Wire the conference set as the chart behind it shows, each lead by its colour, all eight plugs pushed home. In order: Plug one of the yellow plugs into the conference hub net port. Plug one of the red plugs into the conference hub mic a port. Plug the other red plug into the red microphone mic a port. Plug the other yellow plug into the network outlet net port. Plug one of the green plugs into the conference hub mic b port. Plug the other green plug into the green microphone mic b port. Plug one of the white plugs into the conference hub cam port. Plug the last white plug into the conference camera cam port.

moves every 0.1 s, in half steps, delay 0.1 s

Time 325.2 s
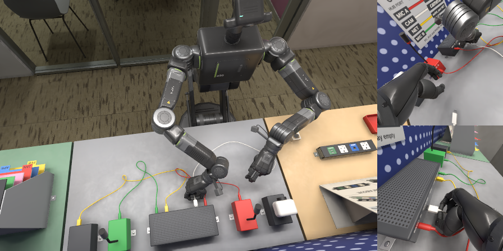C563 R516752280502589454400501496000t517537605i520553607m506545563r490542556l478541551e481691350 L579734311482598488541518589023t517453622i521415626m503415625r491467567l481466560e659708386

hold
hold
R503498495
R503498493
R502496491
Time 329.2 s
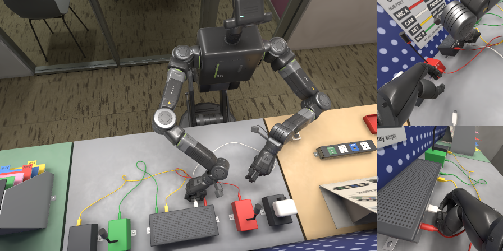C563 R516751279503589454400501496000t517537606i519553608m506545562r490543556l478541551e481690350 L579734310482598488541518589024t517454622i521414626m504416625r491467567l481466560e659708386

Lt499549500i495484498m502533457r499497501
Lt500538496i498489498m500518464r499495499l499497498
Lm501507481l499497499
Li499499500m501502493
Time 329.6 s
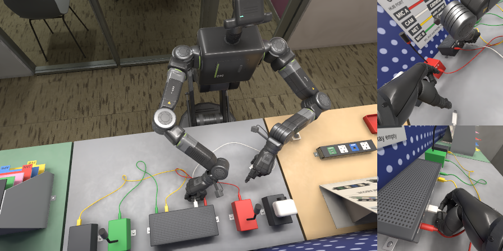C563 R516751279503589454400501496000t517537606i519553608m506545562r490543556l478541551e481690350 L579734310482598488541518589065t515504625i517395624m505454583r490463567l480464560e659708386

Lm500501495r500498500
Ll500499501
Rt501506497m500500501
Rt501507497i502492496
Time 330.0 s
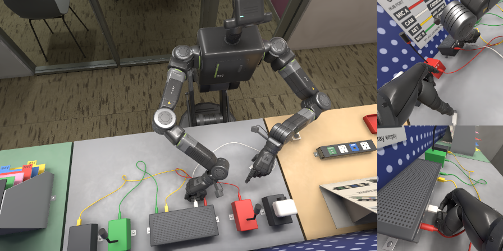C563 R516751279503589454400501496000t517537606i519553608m506545562r490543556l478541551e481690350 L579734310482598488541518589072t515512623i516395624m506456575r490460566l479462559e659708386

Rt501508496i502491495
Ri501492495r500500501 Lt500490502i499510502
R500498502t500503498i498497497m500499504r500499502l501499503 Lt500484502i499516501
Rt500498500i498505499m500500507r500498506 Lt500485499i500516497
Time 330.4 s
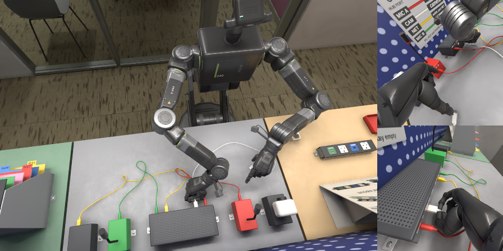C563 R516752279503589454400501496000t518537606i521552608m506545563r490543556l478541551e481691350 L579734310482598488541518589069t515511623i515397624m506456574r490460566l479461560e659708386

Rt500496501i499508500m500499509r500497506l500499505 Lt500489494i500511491
Rt500496501i499508500m500499507r500499507l500499503 Lt500490487i501511484
Rt500496501i499505500m500499505 Lt501489484i501510486
Ri499501500l500500502 Lt501490488i501510492
